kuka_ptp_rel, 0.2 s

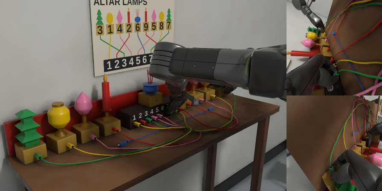R joints 83 55 -94 48 122 -55 -135, 620 -503 33, 63 -27 -73, -11 90 -42, 1, tips 15 35 124, 16 57 126, 6 45 62, -10 43 56, -22 42 51. L joints 93 8 -115 68 75 -21 -17, 627 -70 33, 54 8 -84, -12 99 1, 0, tips 13 -36 124, 17 -57 126, 7 -45 62, -10 -43 56, -22 -42 51. Torso joints 262. Base. Camera -154 809 469, 70 -64 -30, -68 -74 -1

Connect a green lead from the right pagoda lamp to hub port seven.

R: PTP_REL {A1 0.01, A2 0.07, A3 0.00, A4 0.10, A5 -0.02, A6 0.02, A7 0.03}
R: GRIP(0.0)
R: SET_thumb({thumb_x -0.1, thumb_y -6.1, thumb_z 1.9})
R: SET_index({index_x -0.5, index_y 6.1, index_z 2.5})
L: PTP_REL {A1 0.07, A2 0.04, A3 0.01, A4 0.09, A5 -0.05, A6 -0.04, A7 0.07}
L: SET_thumb({thumb_x -2.2, thumb_y 7.0, thumb_z 3.0})
L: SET_index({index_x -1.1, index_y -7.2, index_z 2.8})
